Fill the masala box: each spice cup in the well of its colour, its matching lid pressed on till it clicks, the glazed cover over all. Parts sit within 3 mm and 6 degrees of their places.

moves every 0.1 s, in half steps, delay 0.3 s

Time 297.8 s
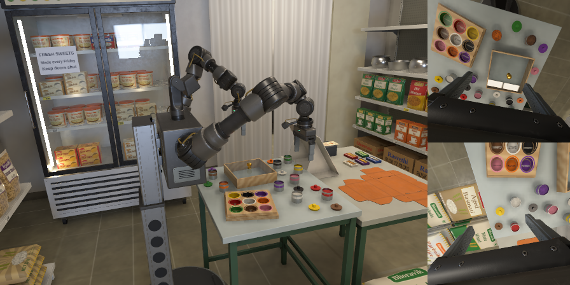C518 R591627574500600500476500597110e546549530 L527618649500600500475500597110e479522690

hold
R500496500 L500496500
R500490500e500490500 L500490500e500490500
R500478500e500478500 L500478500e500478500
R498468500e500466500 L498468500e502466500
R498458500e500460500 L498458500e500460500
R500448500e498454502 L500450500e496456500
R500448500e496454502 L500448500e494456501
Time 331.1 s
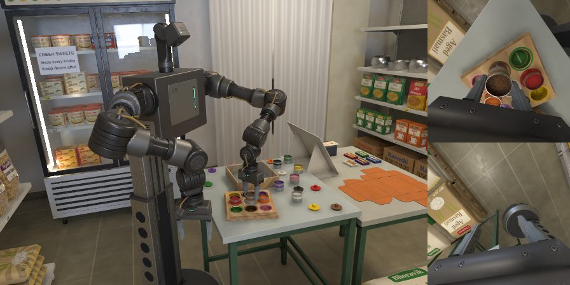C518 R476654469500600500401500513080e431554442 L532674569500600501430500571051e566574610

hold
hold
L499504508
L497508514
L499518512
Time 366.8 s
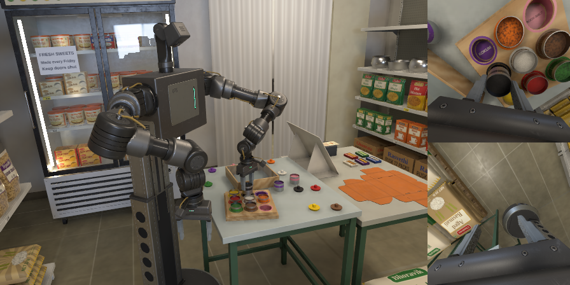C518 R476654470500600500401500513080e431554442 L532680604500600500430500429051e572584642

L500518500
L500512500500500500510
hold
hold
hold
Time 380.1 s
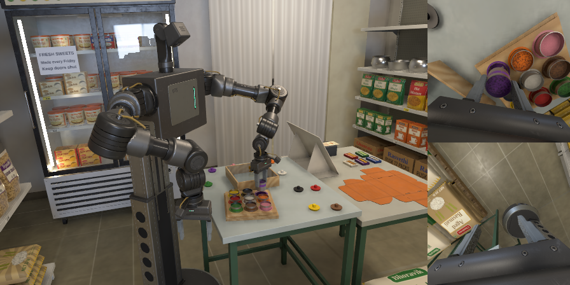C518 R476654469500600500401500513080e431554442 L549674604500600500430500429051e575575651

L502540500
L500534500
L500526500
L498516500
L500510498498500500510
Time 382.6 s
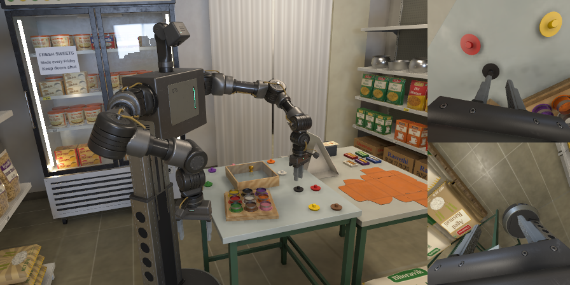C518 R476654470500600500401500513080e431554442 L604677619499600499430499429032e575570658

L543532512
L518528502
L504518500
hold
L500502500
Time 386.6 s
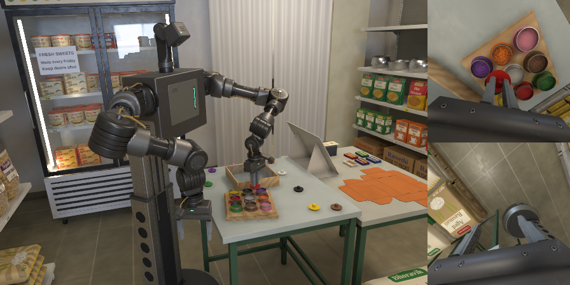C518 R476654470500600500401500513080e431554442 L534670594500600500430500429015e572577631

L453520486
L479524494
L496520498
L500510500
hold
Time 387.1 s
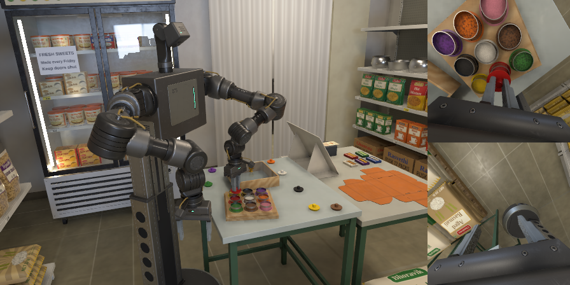C518 R476654469500600500401500513080e431554442 L515672587500600500430500429015e565581613

hold
hold
L500514502
L500526502
L500532502
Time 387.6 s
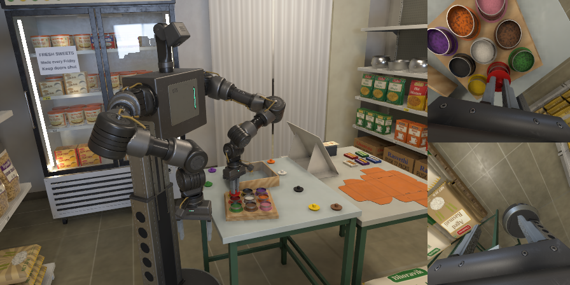C518 R476654469500600500401500513080e431554442 L515674587500600500430500429015e565582613

L500528500
L500530500
L500530500
L498528502
hold
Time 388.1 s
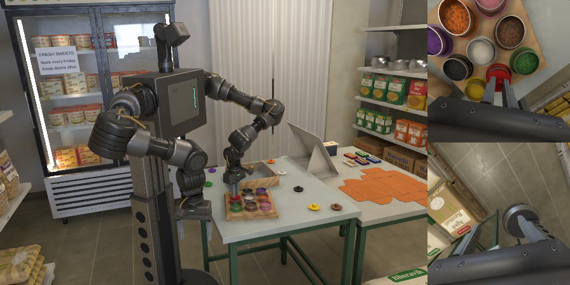C518 R476654470500600500401500513080e431554442 L515681587500600500430500429015e564587615

L498514502
L498500502
L498498502
L498496502
hold
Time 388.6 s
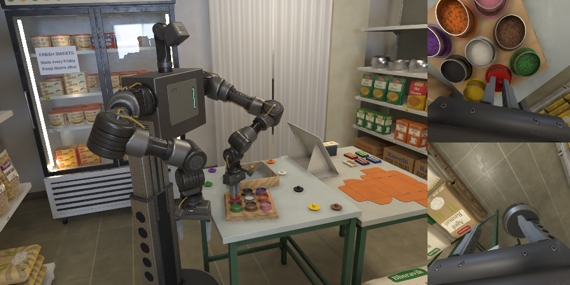C518 R476654469500600500401500513080e431554442 L515681587500600500430500429015e564587615

hold
hold
hold
L500502500
L500504500500500500513
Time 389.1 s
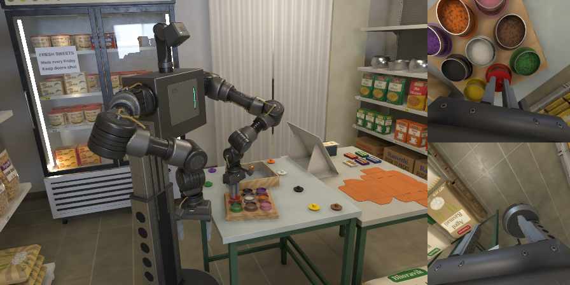C518 R476653470500600500401500513080e431554442 L515680588500600500430500429015e564587615

hold
hold
hold
hold
hold
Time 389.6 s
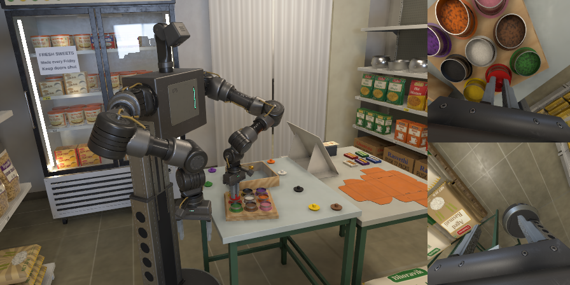C518 R476654470500600500401500513080e431554442 L515681587500600500430500429022e564587615

L500498500
L502482502
L507466507500500498500
L522462526
L538470547500500500504
L556480569e538468591
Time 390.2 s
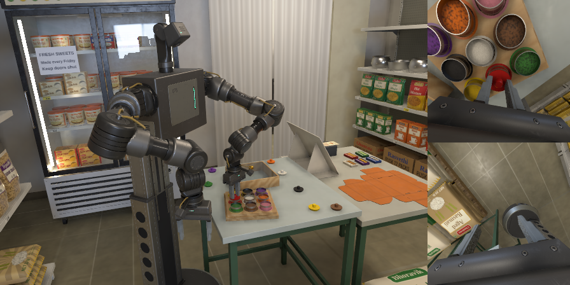C518 R476654469500600500401500513080e431554442 L515679588500600500430500429028e565585615

L566488583e536470613
L570494588e529472628
L570496586
L570496584
L568496584
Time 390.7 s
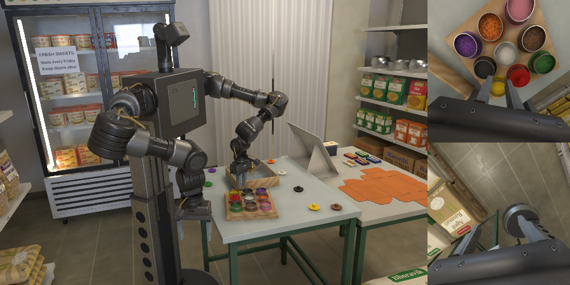C518 R476654469500600500401500513080e431554442 L528672603500600500430500429028e573577639

L570500584
L570502586
L570504586e476470609
L570506584e470474597
L572508584
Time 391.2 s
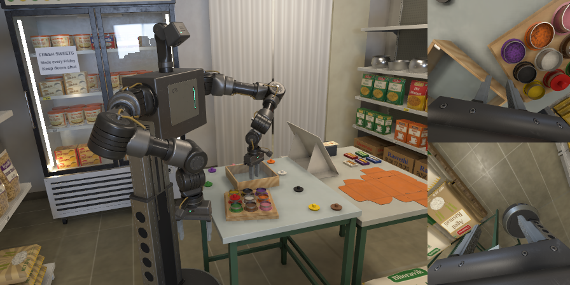C518 R476654469500600500401500513080e431554442 L546672625500600500430500429032e572571673

L570508586
L570510584
L570512584
L570514584
L570514584e479490534
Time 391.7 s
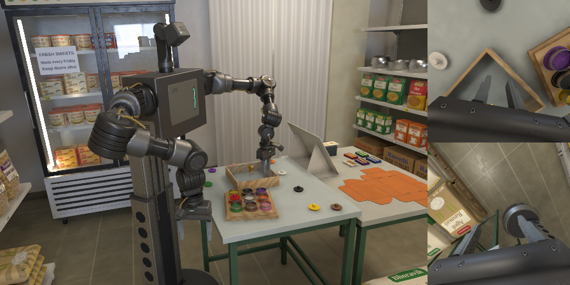C518 R476654469500600500401500513080e431554442 L564674646500600500430500429032e564565696

L570514584
L565516579
L552524568
L541530551
L525530528
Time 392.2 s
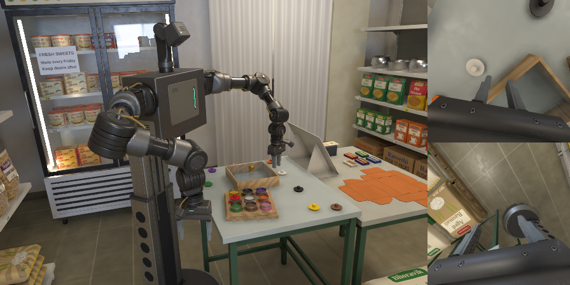C518 R476654470500600500401500513080e431554442 L582678668500600500430500429032e559564705

L509526511e501522494
L502516502
hold
hold
hold
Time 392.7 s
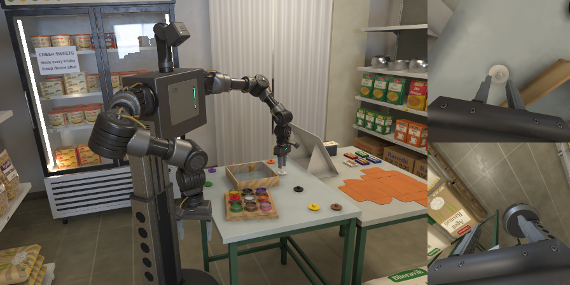C518 R476654470500600500401500513080e431554442 L590685677500600500430500429032e559568704

hold
L500520498
L500538496
L500540498
L502526500
L500512500
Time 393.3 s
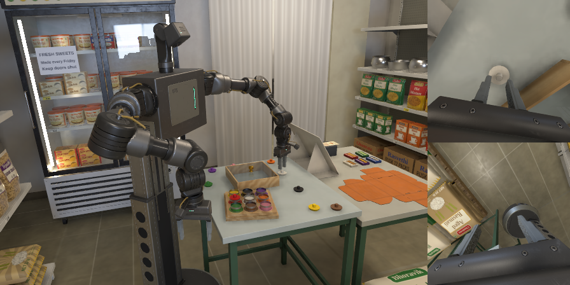C518 R476654470500600500401500513080e431554442 L590687677500600500430500429032e560571702

hold
hold
L500500500500500500468
hold
hold
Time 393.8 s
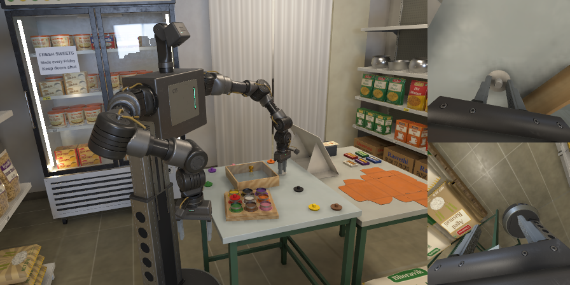C518 R476654470500600500401500513080e431554442 L590692677500600500430500429032e560573700

hold
hold
hold
L500498500
L497482494
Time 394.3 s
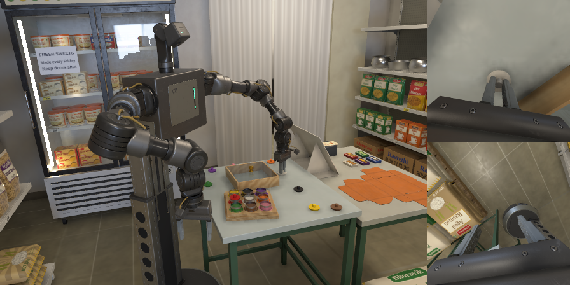C518 R476654470500600500401500513080e431554442 L590692677500600500430500429015e560573700

L491460487
L479436470
L468424453
L458432433
L451452422
L444474413
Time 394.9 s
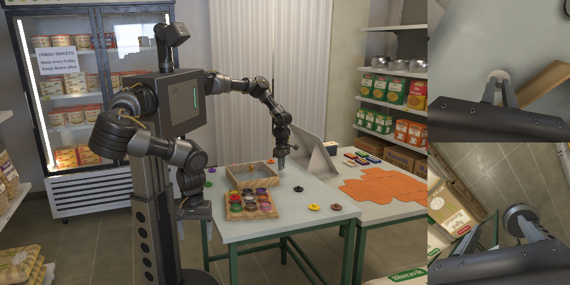C518 R476654470500600500401500513080e431554442 L586681671501600500430500429015e559567704

L442488407e530504453
L437494405
L439494405
L437494405
L437494405
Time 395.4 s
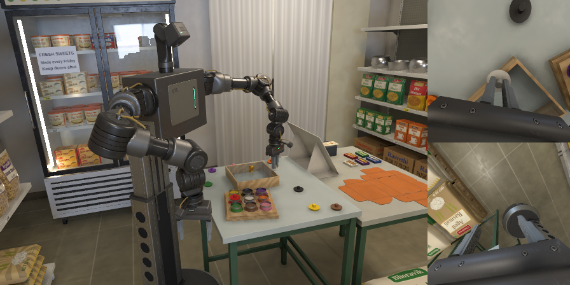C518 R476654470500600500401500513080e431554442 L572673649500600500430500429015e564566696

L437494405
L439494405e531516395
L439492405e528510383
L439490405e519514380
L439490405e511516379
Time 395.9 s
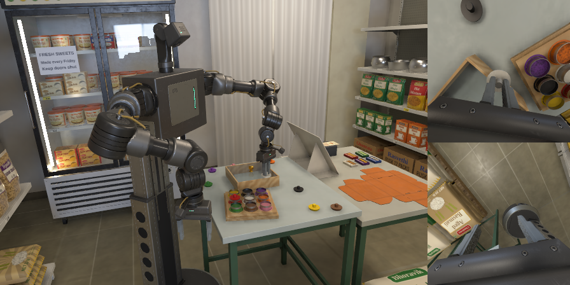C518 R476654470500600500401500513080e431554442 L556672624500600500430500429015e572571674

L440492407
L440492407
L442496409
L451506424
L463516443
